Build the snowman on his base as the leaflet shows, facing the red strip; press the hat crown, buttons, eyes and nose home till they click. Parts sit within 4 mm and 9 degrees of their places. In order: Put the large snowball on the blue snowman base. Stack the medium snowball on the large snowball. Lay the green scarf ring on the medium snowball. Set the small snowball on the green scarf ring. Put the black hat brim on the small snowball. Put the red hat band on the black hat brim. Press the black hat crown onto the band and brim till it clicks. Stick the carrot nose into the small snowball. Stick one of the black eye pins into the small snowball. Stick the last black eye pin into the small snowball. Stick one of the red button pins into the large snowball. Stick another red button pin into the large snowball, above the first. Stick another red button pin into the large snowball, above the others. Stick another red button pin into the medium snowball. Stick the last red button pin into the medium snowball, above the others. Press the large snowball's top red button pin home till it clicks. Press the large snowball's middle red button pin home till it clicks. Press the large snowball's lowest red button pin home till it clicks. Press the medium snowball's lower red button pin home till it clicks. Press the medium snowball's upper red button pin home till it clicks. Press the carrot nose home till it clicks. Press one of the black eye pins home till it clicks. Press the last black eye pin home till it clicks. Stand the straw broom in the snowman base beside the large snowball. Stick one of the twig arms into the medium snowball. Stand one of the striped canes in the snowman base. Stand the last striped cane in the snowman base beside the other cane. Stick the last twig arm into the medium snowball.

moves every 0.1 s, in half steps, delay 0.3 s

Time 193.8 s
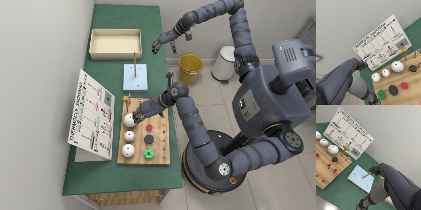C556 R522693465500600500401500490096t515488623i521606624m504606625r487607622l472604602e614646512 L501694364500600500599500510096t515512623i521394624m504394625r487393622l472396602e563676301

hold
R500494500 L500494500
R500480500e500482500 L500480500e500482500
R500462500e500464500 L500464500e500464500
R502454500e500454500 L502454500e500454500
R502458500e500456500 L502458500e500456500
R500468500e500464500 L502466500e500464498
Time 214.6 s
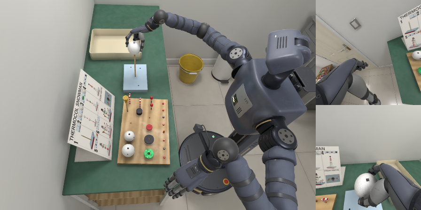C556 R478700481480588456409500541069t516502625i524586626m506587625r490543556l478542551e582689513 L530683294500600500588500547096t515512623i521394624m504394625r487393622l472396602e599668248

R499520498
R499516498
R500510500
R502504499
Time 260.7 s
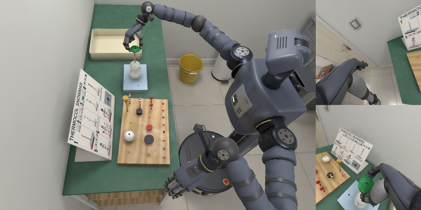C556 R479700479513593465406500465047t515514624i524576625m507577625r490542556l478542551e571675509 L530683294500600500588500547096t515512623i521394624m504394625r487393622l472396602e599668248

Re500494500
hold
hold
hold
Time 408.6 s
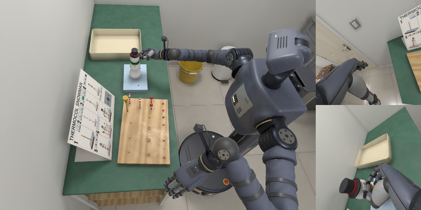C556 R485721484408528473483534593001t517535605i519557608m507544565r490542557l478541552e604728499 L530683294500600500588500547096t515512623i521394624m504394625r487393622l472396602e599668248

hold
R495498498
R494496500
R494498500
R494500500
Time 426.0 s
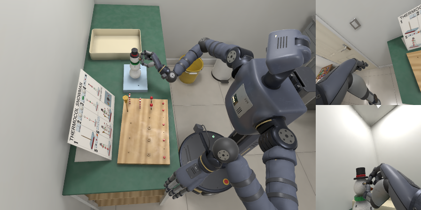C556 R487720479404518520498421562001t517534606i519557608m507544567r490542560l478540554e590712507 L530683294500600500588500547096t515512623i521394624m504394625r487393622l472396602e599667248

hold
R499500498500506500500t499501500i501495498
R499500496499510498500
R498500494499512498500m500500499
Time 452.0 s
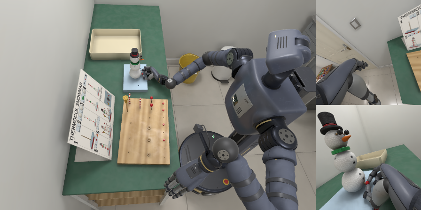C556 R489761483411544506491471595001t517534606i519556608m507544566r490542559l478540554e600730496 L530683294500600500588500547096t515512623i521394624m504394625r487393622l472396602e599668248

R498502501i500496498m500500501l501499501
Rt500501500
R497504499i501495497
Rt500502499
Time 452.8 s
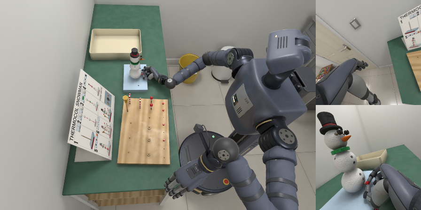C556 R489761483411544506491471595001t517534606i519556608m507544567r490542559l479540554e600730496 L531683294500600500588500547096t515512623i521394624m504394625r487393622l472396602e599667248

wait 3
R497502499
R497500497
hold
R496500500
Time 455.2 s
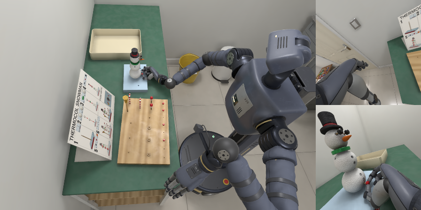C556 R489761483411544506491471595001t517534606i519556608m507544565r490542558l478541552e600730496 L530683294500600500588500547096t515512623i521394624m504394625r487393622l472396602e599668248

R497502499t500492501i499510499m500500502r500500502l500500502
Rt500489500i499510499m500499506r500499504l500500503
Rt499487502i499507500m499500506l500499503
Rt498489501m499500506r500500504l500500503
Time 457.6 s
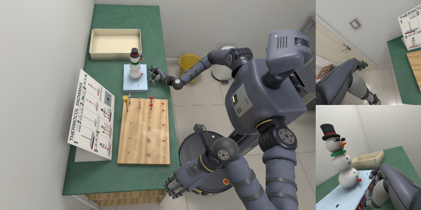C556 R502759478411546504488468594020t514522606i517569608m506543574r490540566l479539559e609729499 L530683294500600500588500547096t515512623i521394624m504394625r487393622l472396602e599668248

R513478430527476487500
R512482433526476485500
R508482434526476485500
R506482435526474485500e478496500
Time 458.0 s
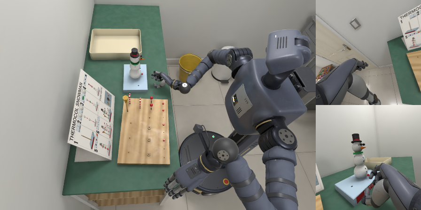C556 R508754461416554500469453583017t516525606i517569608m506543574r490540566l479539559e609728500 L530684294500600500588500547096t515512623i521394624m504394625r487393622l472396602e599668248

R505484438526474485500e476496499
R506484439526476485500e475500497
R506486439525476486500
R504486440525474486500
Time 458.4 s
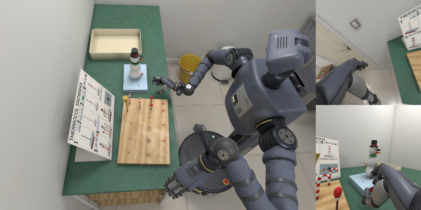C556 R510751447423563497450442565017t517525606i517569608m506543574r490540566l479539559e606729499 L530683294500600500588500547096t515512623i521394624m504394625r487393622l472396602e599667248

R504486440526474485500
R502486441527476487500
R502488441527476487500
R503490443526476485500e460504481
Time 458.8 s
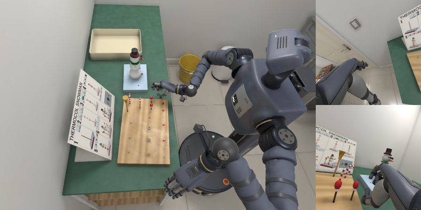C556 R511748434431572497434438543017t517525606i517569608m506543574r490540566l479539559e600729497 L530683294500600500588500547096t515512623i521394624m504394625r487393622l472396602e599668248

R505490442526476485500e455504479
R504490440526476485500e455506473
R503490438526476485500e454508467
R503490438526476485500e453508463
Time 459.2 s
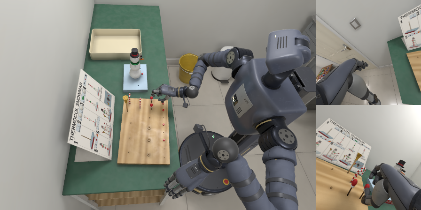C556 R512746422439579501422440518017t517525606i517569608m506543574r490540566l479539559e593731493 L530683294500600500588500547096t515512623i521394624m504394625r487393622l472396602e599667248

R503492438526476485500e450508460
R503494436526476485500e447506454
R504496434526476485500e448504450
R506496433526476485500e447502444
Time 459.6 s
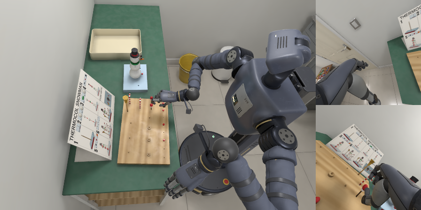C556 R513744409447584507415447492017t517525606i517569608m506543574r490540566l479539559e583733486 L530684294500600500588500547096t515512623i521394624m504394625r487393622l472396602e599667248

R505498431526476485500e448500439
R506500429525476486500e450498434
R509504425525476486500e452496429
R512510422526476485500e457494425
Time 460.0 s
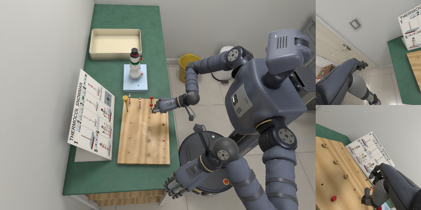C556 R514744397453587515414459470017t517525606i517569608m506543574r490540566l479539559e572734475 L530683294500600500588500547096t515512623i521394624m504394625r487393622l472396602e599667248

R514518417526476485500
R519532419523478487500
R527552427517484489500
R530560445510490494500e496506458
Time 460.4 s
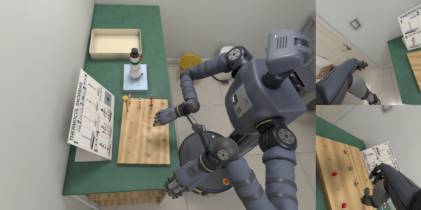C556 R516745380460588525418478446017t517525606i517569608m506543574r490540566l479539559e561733459 L530683294500600500588500547096t515512623i521394624m504394625r487393622l472396602e599668248

R526552473e501504487
R516536491
hold
R503504501
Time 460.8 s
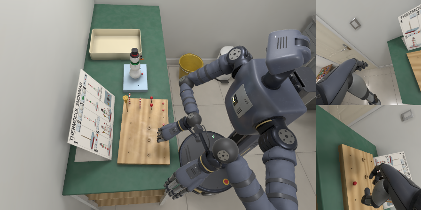C556 R522756366463587532424491436017t517525606i517569608m506543574r490540566l479539559e559734445 L530684294500600500588500547096t515512623i521394624m504394625r487393622l472396602e599668248

hold
hold
hold
hold
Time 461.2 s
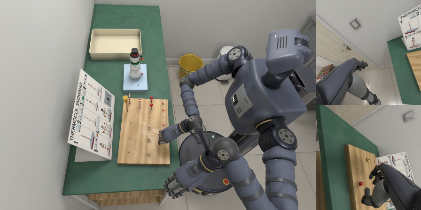C556 R524759366463587531424490436017t517525606i517569608m506543574r490540566l479539559e560735445 L530683294500600500588500547096t515512623i521394624m504394625r487393622l472396602e599668248

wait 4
R501512502
R499524503
R499526503
R501522502
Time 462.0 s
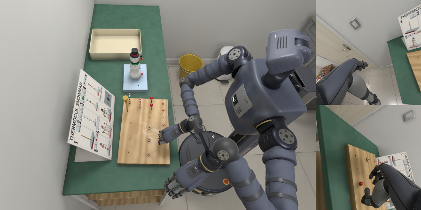C556 R523760365463587531424490436017t517525606i517569608m506543574r490540566l479539559e560735445 L530683294500600500588500547096t515512623i521394624m504394625r487393622l472396602e599668248

R500518500
R500514500
R500508500
hold
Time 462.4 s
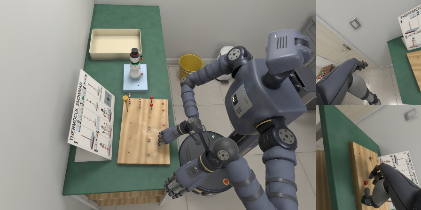C556 R523765366463587531424490436017t517525606i517569608m506543574r490540566l479539559e561736446 L530683294500600500588500547096t515512623i521394624m504394625r487393622l472396602e599668248

Rt501502501i500496500
R500504500t501503501i500495500
Ri501495500
Rt502503501i501495500
Rt502503500i501495500
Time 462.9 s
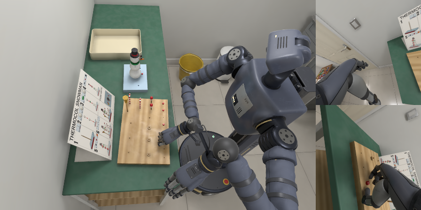C556 R523766366463587531424490436016t516525606i517568608m506543574r490540566l479539559e562737447 L530683294500600500588500547096t515512623i521394624m504394625r487393622l472396602e599668248

Rt502503500i500495500
Rt501503500i500495500
Rt501504501i500495500
Ri501495500
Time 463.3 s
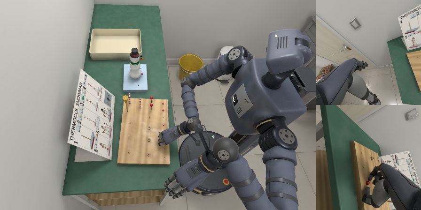C556 R524766366463587531424490436009t516528606i518562608m506543574r490540566l479539559e562737447 L530683294500600500588500547096t515512623i521394624m504394625r487393622l472396602e599668248

Rt501504501i500499500
hold
R501504502t501501499i500497498
Rt502502498i501495497m500500497r500500497l500500497
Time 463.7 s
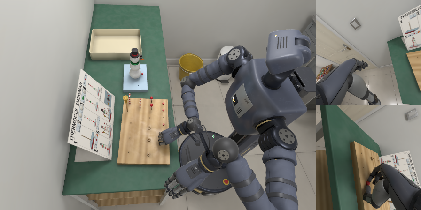C556 R523766366463587531424490436003t516532606i518557608m506543574r490540566l479539559e562737447 L530683294500600500588500547096t515512623i521394624m504394625r487393622l472396602e599668248

hold
Rt502503499i501495498m500500497r500500497
Rt501502499m500500497r500500497l500500498
Rm500500497l501501498
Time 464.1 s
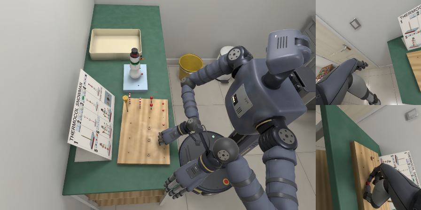C556 R523766366463587531424490436002t516533606i519556608m506543573r490540565l479539559e562737447 L530683294500600500588500547096t515512623i521394624m504394625r487393622l472396602e599668248

R500502500m500500497r500500497l501501498
R500492500m500500497l500501498
R500482500
R500476500t500501499i501496498m500501498r499501498l500501498
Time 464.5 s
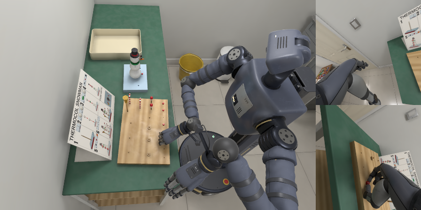C556 R523766366463587531424490436001t517534606i519556608m506544569r490540561l479540555e562737447 L530683294500600500588500547096t515512623i521394624m504394625r487393622l472396602e599668248

R498474501t500500499r499502499l500500499
R487466499m500500501r500501500l500500501
R473460502r500500502
R457448511493508503500t500501500i500497499m500500502e478478504
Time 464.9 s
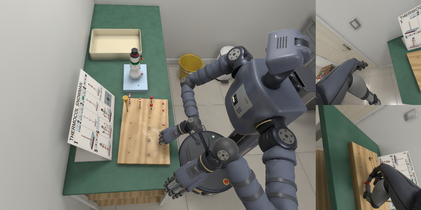C556 R523763366463587531424490436001t517534606i519556608m506544566r490540559l479541553e561736446 L530684294500600500588500547096t515512623i521394624m504394625r487393622l472396602e599668248

R447440523481518507500e481480516
R449442535477522511500
R456452546475524512500
R463462553473524513500
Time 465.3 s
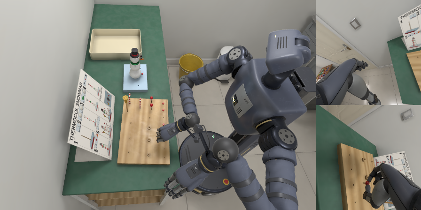C556 R518755367463588530422488438002t517533606i519556608m506544567r490541560l478541554e558733446 L530683294500600500588500547096t515512623i521394624m504394625r487393622l472396602e599667248

R469470558473524513500
R474478558474524510500
R475482557475526512500
R480488558475526512500e528506543
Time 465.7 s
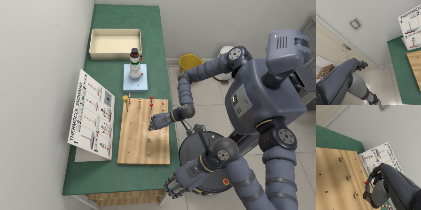C556 R508744375460589520415471456002t517533607i519556608m506544567r490541560l478541554e558732453 L530683294500600500588500547096t515512623i521394624m504394625r487393622l472396602e599668248

R484490558473524513500e530506544
R487492559473524513500e532508541
R490496556474524510500
R490498556474526510500
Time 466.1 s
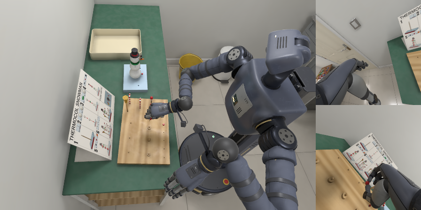C556 R503740386455589512412459476002t517533607i519556608m506544567r490541560l478541554e563734462 L530683294500600500588500547096t515512623i521394624m504394625r487393622l472396602e599667248

R490498556475526512500
R492500555475524512500
R492502555475524512500e537506528
R494504554473526513500e536504525
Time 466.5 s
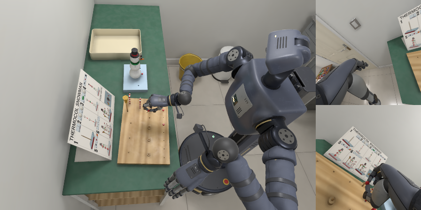C556 R500738399449586502414449505002t517533607i519556608m506544567r490541560l478541554e571736471 L530683294500600500588500547096t515512623i521394624m504394625r487393622l472396602e599668248

R494504556473526513500e534506521
R494506556475524512500
R496506553475524512500
R496506553474526510500
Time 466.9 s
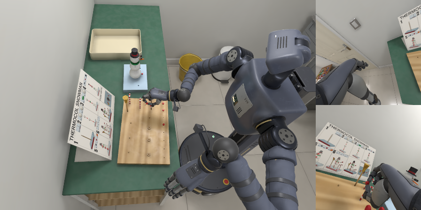C556 R498738411441580495422445530002t517533607i519556608m506544567r490541560l478541554e578737476 L530683294500600500588500547096t515512623i521394624m504394625r487393622l472396602e599667248

R496508555474526510500
R496508555475524512500e530504512
R498510555475524512500e529502512
R499510556474526510500e529504508
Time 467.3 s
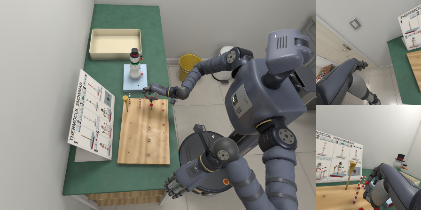C556 R496739422433574492435447554002t517533607i519556608m506544567r490541560l478541554e586739480 L530683294500600500588500547096t515512623i521394624m504394625r487393622l472396602e599668248

R498512559474526510500e530506505
R498512559473526513500e527506504
R498512561473526513500
R499514563475524512500
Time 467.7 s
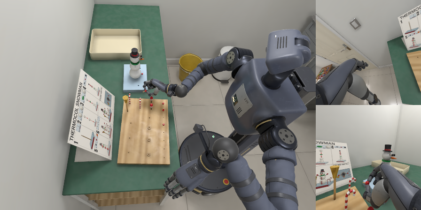C556 R496741434425566491451454574002t517533607i519556608m506544567r490541560l478541554e593740482 L530683294500600500588500547096t515512623i521394624m504394625r487393622l472396602e599667248

R500516565474524510500
R500518569474526510500e524502506
R499520574474526510500e522500506
R500524580475524512500e526498511
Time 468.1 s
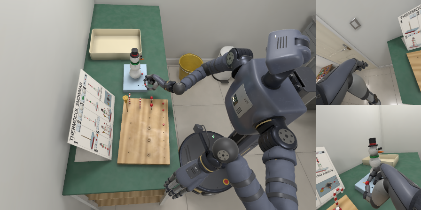C556 R495743447418557493469467589002t517533607i519556608m506544567r490541560l478541554e599741483 L530684294500600500588500547096t515512623i521394624m504394625r487393622l472396602e599668248

R500528586478522511500e529494514
R500532592487514505500e530484527
R501534590e530474538
R501534568e521478530
